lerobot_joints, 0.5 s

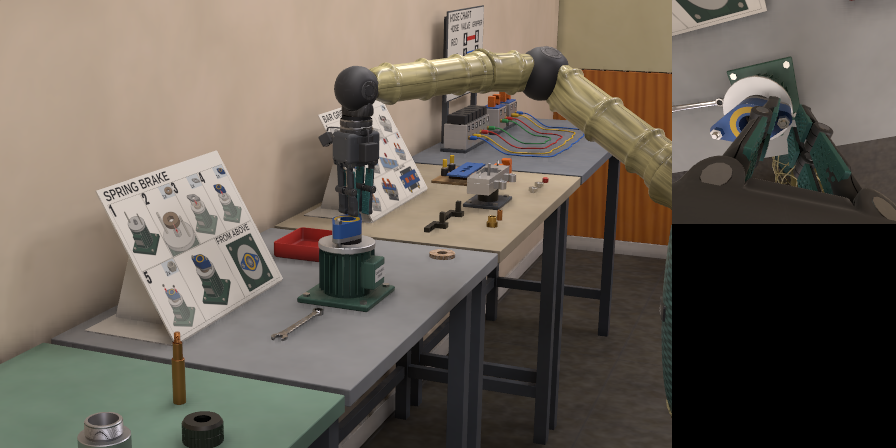R joints 125 39 65 92 -64 -88 -92, 779 -193 179, 0 0 -100, -66 -75 0, 22. Torso joints 491. Camera 414 1890 680, 18 -95 -25, -98 -19 0
{"j1.pos": 125.0, "j2.pos": 38.9, "j3.pos": 65.3, "j4.pos": 92.4, "j5.pos": -63.6, "j6.pos": -87.9, "j7.pos": -91.5, "grip.pos": 20, "t1.pos": 490.9}

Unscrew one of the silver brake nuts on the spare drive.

{"j1.pos": 130.7, "j2.pos": 36.5, "j3.pos": 56.7, "j4.pos": 92.4, "j5.pos": -58.6, "j6.pos": -83.1, "j7.pos": -33.0, "grip.pos": 19, "t1.pos": 490.2}
